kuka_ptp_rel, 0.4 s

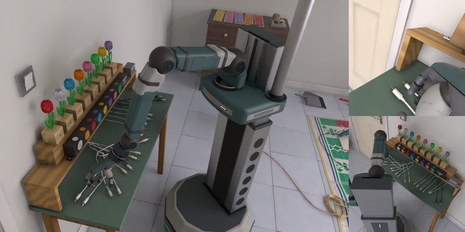R joints 0 73 91 -29 35, 678 34 57, 21 35 -91, 89 -46 3, 20, tips 17 22 106, 17 71 107, 6 43 74. Torso joints 730. Base. Camera 877 855 1040, -44 -68 -59, -86 50 7

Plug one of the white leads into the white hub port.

PTP_REL {A1 2.40, A2 10.24, A3 -21.99, A4 13.84, A5 -1.37}
GRIP(19.8)
